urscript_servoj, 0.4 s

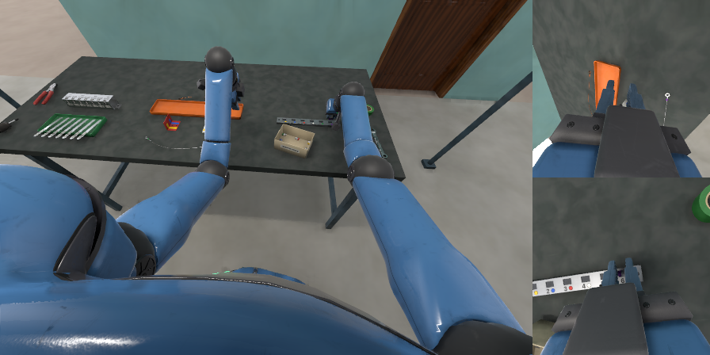R joints -9 61 36 1 -64 -1, 851 -96 45, 55 9 -83, 16 -99 0, 17. L joints 7 45 91 0 -110 -92, 704 291 141, 44 6 -90, -89 -8 -44, 26. Torso joints 523. Camera 98 17 616, 53 13 -84, 24 -97 0
servoj([-0.1516, 1.0697, 0.6337, 0.0096, -1.1109, -0.0136]) # right
rq_move(209) # right
servoj([0.1175, 0.7904, 1.5884, -0.0074, -1.9234, -1.5986]) # left
rq_move(185) # left
set_torso([0.523])

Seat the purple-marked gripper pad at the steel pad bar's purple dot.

servoj([-0.1522, 1.0582, 0.6492, 0.0074, -1.1062, -0.0126]) # right
rq_move(225) # right
servoj([0.1182, 0.7935, 1.5850, -0.0057, -1.9258, -1.5964]) # left
